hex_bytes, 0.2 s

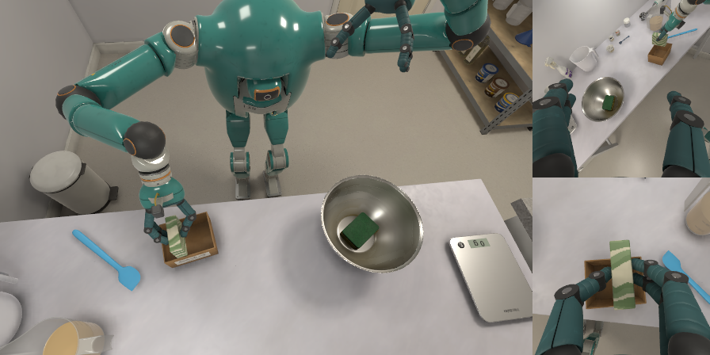R -194 630 181, 10 84 -53, -96 -6 -27, 21, tips 0 -19 145, 12 19 146, -12 19 146. L 205 348 456, -33 60 -73, -73 33 60, 126, tips 0 75 145, 12 -74 147, -12 -74 147. Camera 1638, 3 88 47, 100 -3 0

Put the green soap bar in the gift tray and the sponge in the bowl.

7647AD7F38137FA7FAF26800800800800800800800800800800800800800800800000800800800800800800800800800
